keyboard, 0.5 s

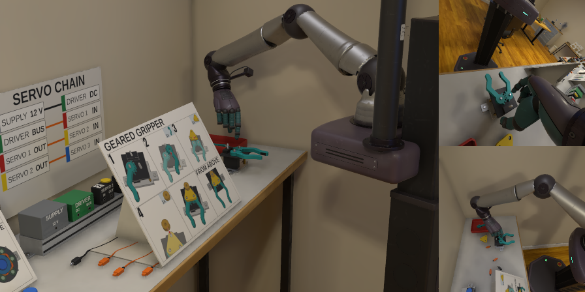R 41 540 1873, 5 100 1, 25 -1 -97, 42, tips 15 8 124, 15 85 125, 7 44 73, -10 40 64, -21 39 59. Base. Camera 650, 0 30 95, 100 1 0

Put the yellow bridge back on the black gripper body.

> a27 r3 w16 i1 e39 j1 x1 ring 0 0 2
